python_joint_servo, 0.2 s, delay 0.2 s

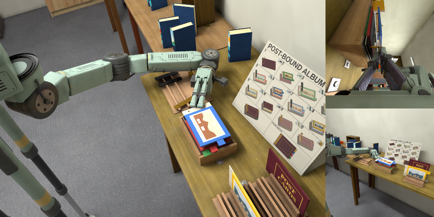R joints -30 67 85 60 25 109 8, 671 -174 79, -75 -66 0, 0 0 100, 2. Torso joints 592. Camera 281 -781 817, 28 65 -71, 84 -53 -15
arm.servo_j([-0.527, 1.171, 1.489, 1.040, 0.430, 1.897, 0.141])
arm.gripper.move(0.002)
torso.move(0.592)

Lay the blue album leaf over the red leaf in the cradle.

arm.servo_j([-0.524, 1.169, 1.490, 1.034, 0.433, 1.899, 0.146])
arm.gripper.move(0.000)
